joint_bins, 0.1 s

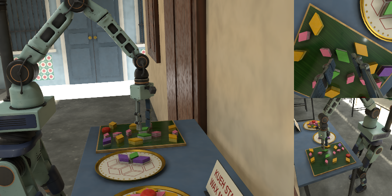R joints -3 37 1 105 -2 38 49, 512 32 82, -1 -1 -100, -68 -73 2, 50. Torso joints 428. Base. Camera 489 -1303 524, 3 97 -24, 100 -5 -5

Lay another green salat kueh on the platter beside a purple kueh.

128 130 128 129 128 125 128 92 128 128 128 128
